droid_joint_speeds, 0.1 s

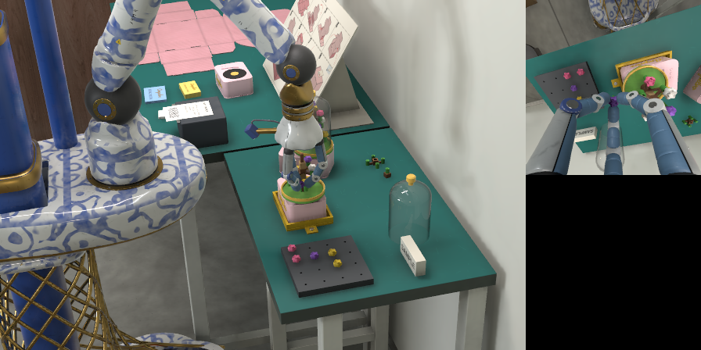R joints 22 17 -5 121 2 42 -74, 398 -164 128, 0 0 -100, 70 72 0, 12, tips 0 -14 147, 12 7 147, -12 7 147. Torso joints 524. Base. Camera 88 -1597 1053, 14 84 -53, 98 -19 -5

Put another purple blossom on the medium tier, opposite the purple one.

[-0.22, -0.31, 0.07, 0.02, -0.06, 0.28, 0.33, 1.00, 0.000, 0.000, 0.000, 0.000, 0.000, 0.000, 0.000, 0.000, 0.000, 0.000, 0.000, 0.000, 0.00]
